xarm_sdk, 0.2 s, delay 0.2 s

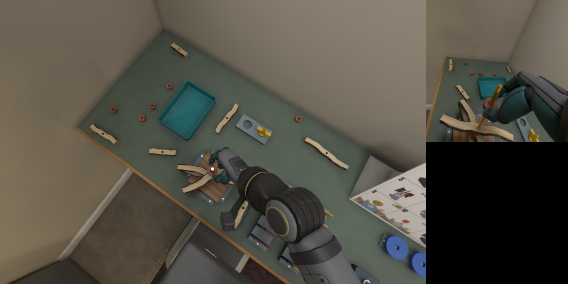R 369 239 267, -32 27 -91, 64 77 0, 12, tips 14 21 105, 13 53 106, 6 37 57. Base. Camera 334 216 729, 19 13 -97, 58 -82 0
arm.set_servo_cartesian([369.3, 238.6, 266.5, 180.0, -24.9, 140.4])
arm.set_gripper_position(126)
arm.move_thumb(13.6, 20.7, 104.7)
arm.move_index(13.1, 53.4, 106.0)
arm.move_middle(5.7, 37.0, 57.4)
base.move(0.0, 0.0, 0.0)

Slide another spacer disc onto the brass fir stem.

arm.set_servo_cartesian([369.0, 237.7, 172.5, 179.9, -24.8, 140.4])
arm.set_gripper_position(0)
arm.move_thumb(14.4, 27.1, 103.6)
arm.move_index(13.6, 46.9, 104.0)
arm.move_middle(5.7, 36.9, 57.6)
